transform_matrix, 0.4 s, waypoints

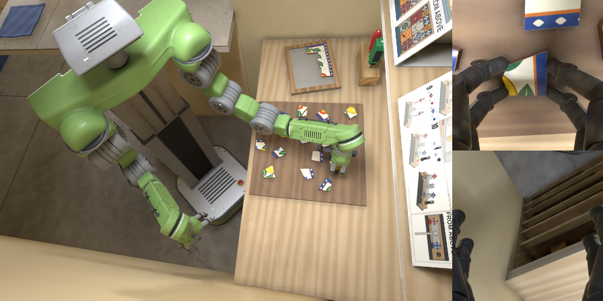R 391 -200 972, 0 0 -100, -19 98 0, 126, tips 18 -74 147, 18 74 147, -18 74 147, -18 -74 147. L 560 403 904, 0 0 -100, -56 83 0, 38, tips 19 26 147, 18 -28 146, -18 -30 146, -18 30 146. Base. Camera 690 -50 2050, -40 13 -91, 66 73 -18
right matrix: -0.982 -0.190 -0.001 0.391 -0.190 0.982 -0.002 -0.200 0.002 -0.002 -1.000 0.972; gripper: 0.126; thumb: 0.018 -0.074 0.147; index: 0.018 0.074 0.147; middle: -0.018 0.074 0.147; ring: -0.018 -0.074 0.147
left matrix: -0.830 -0.558 0.002 0.560 -0.558 0.830 0.004 0.403 -0.003 0.002 -1.000 0.904; gripper: 0.038; thumb: 0.019 0.026 0.147; index: 0.018 -0.028 0.146; middle: -0.018 -0.030 0.146; ring: -0.018 0.030 0.146
base: 0.000 0.000 0.000

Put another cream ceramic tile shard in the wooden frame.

right matrix: -0.982 -0.190 -0.001 0.392 -0.190 0.982 -0.002 -0.200 0.002 -0.002 -1.000 0.972
left matrix: -0.834 -0.552 0.002 0.549 -0.552 0.834 -0.004 0.413 0.001 -0.004 -1.000 0.924; gripper: 0.022; thumb: 0.019 0.017 0.144; index: 0.018 -0.014 0.143; middle: -0.018 -0.016 0.143; ring: -0.018 0.016 0.143
base: 0.000 0.000 -0.001
